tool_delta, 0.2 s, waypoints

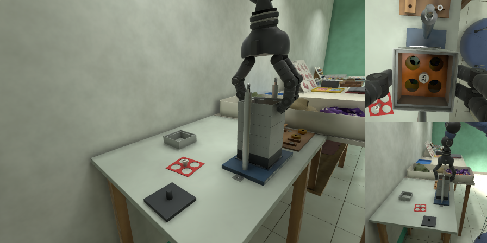R 209 103 484, 8 99 7, 68 0 -73, 85, tips 0 -57 177, 15 51 178, -15 51 178. Camera 286, -2 29 96, 100 6 0

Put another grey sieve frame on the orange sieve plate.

R500501501500500500499t500500500i500501501m500501500
